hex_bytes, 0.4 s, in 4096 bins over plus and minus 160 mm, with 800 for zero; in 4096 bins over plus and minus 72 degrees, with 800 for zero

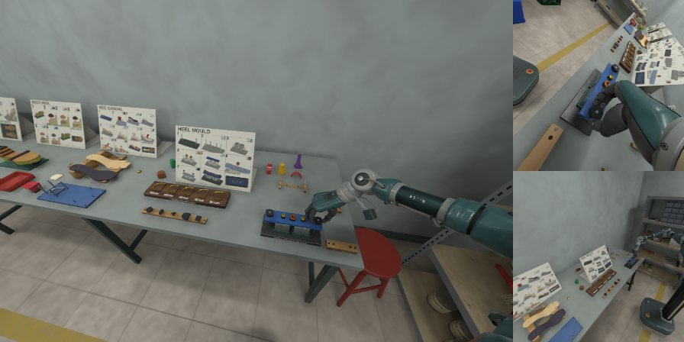R 232 565 364, 1 100 -1, -99 1 11, 24, tips 15 27 124, 24 66 125, 6 66 125, -10 43 56, -22 42 51. Base. Camera 667, 0 66 75, 100 0 0

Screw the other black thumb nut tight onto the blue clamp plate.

80080080C7FD801738B147E777881C80A85480E80084580E800800800800800800800800800
